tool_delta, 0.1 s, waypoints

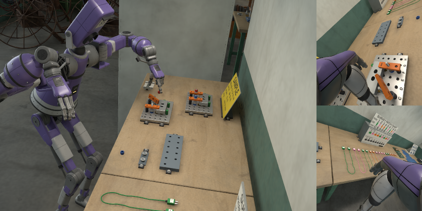R -325 635 1071, 0 100 0, 62 0 -78, 96, tips 15 -12 123, 21 106 124, 4 106 125, -13 107 122. L 40 809 1690, 0 100 0, -60 0 80, 71, tips 15 12 123, 15 -104 124, 6 -44 75, -10 -40 66. Base. Camera 954, 3 48 88, 100 -7 0

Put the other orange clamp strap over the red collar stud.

R497501500500500500500t500500500 L503500499500500501501t500500500i500499500m500500500r500500500 B494481502
